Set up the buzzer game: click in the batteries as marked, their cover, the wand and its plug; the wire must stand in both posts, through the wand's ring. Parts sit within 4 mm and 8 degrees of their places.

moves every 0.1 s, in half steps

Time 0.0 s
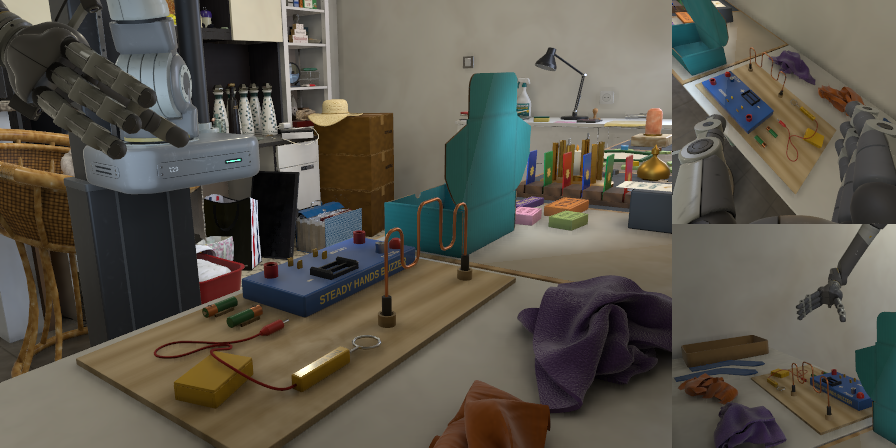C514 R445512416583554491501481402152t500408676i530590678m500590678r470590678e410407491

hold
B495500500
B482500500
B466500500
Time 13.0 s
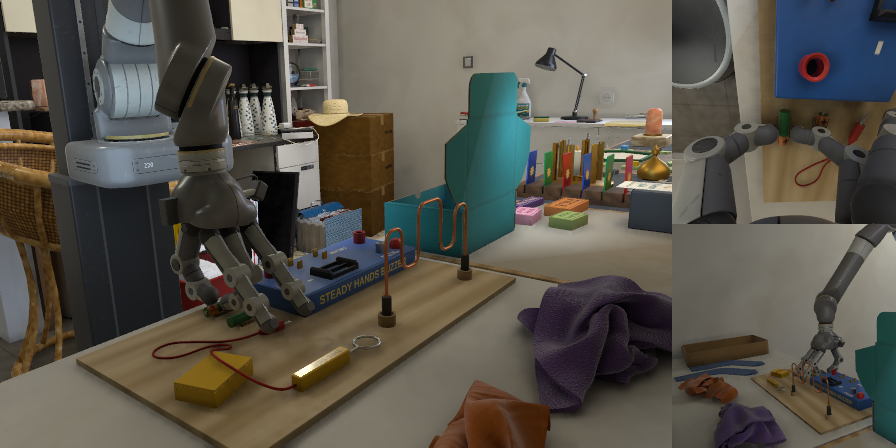C514 R459571423504600497577495437013t500481658i530625657m500517660r470625657e432427484

Rt500504500m500495500
Rt500504500m500495500
Rt500499500m500499499
Rt500501498i500498501m500495497r500497502
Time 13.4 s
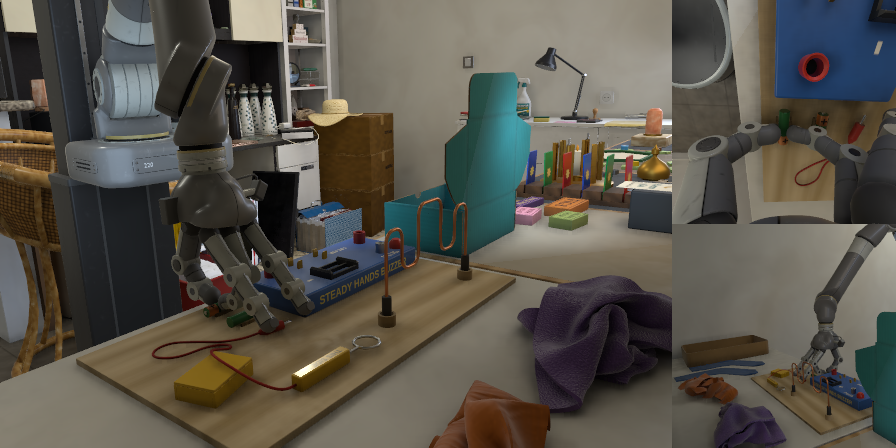C514 R459571423504600496577495437006t500484658i530625657m500513661r470625657e432427485

Rt500503497i500494505m500492495r500493506
Rt500505497i500493506m500491495r500493506
Ri500492506r500492506
Rt500506497i500492506r500492506
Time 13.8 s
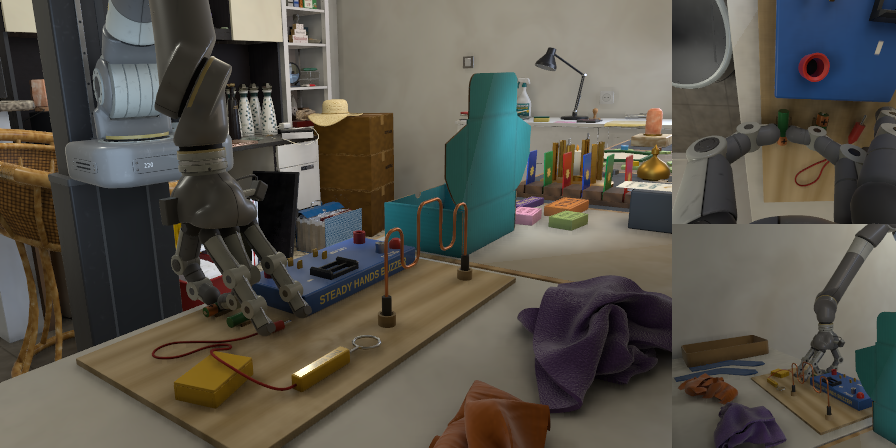C514 R459571423504600497577495437006t500483658i530619662m500513660r470618662e432427484

Ri500492506r500492506
Ri500492505r500492505
Ri500492505r500492505
R500498500i500492505r500492505
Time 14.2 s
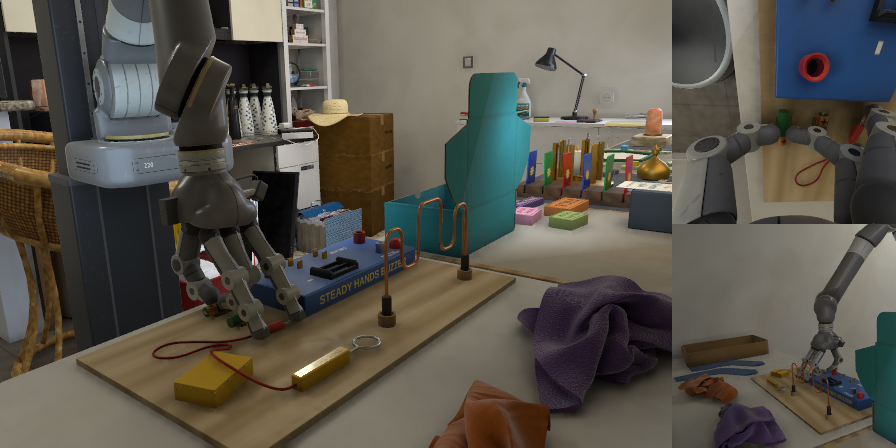C514 R459571423504600497577495437006t500483658i530608670m500513660r470607670e432427484

R500488500i500492505m500490495r500492505
R500478500500508500500i500492505r500492504
R504470503500530500500r500496502
R508464503502552500500i500497501r500497501
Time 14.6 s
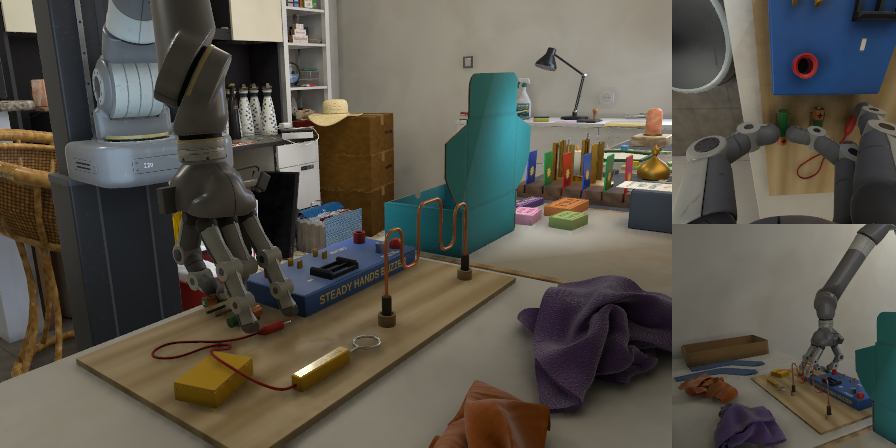C514 R459567423504600496570495429006t500483658i530599675m500512660r470599675e432425488

R512462504502568500500i500499500r500497501
R512464504502576502500
R516466504502578502500i500498501r500497501
R519470507500580500500
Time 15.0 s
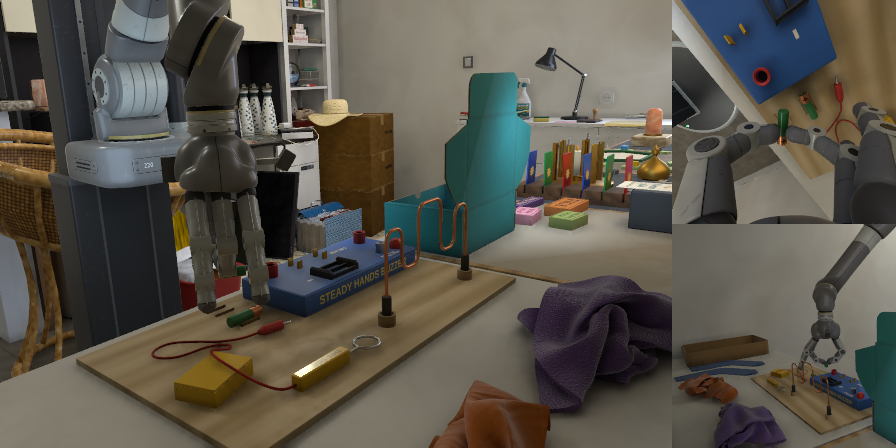C514 R462559424501600496522496402006t500483658i530598675m500512660r470595676e438423495

R525476510500580500500
R531482511502578500500
R535488511502578500500
R535492511500578500500
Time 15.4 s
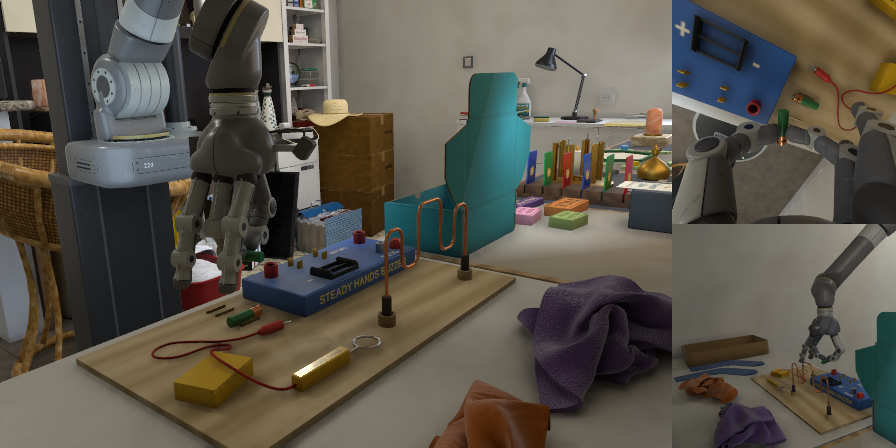C514 R468554426499600497461497408006t500483658i530596676m500512660r470594676e445424502

R534496513500578498500
R534498513500578498500e544520529
R534500513500578500500e546522529
R536500513500578500500e541522526
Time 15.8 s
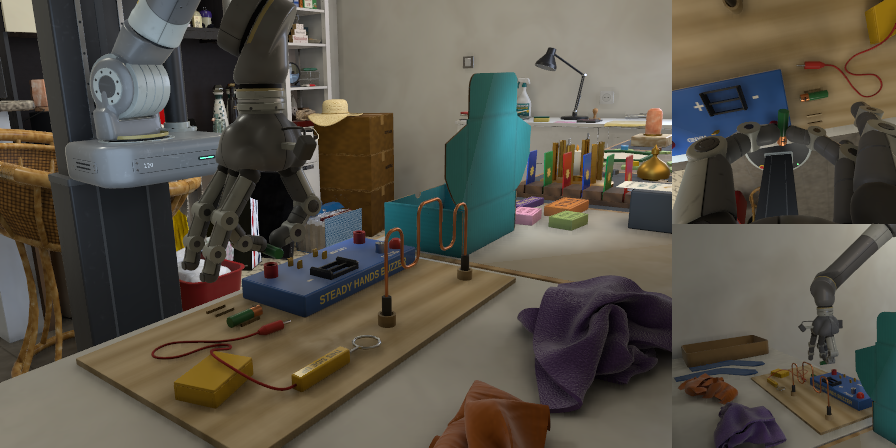C514 R476554429498600498416498446006t500483658i530596676m500512660r470594676e455428508

R534500513500578498500e538522528
R534500513498578498500
R534502513498578498500
R534504513500578498500
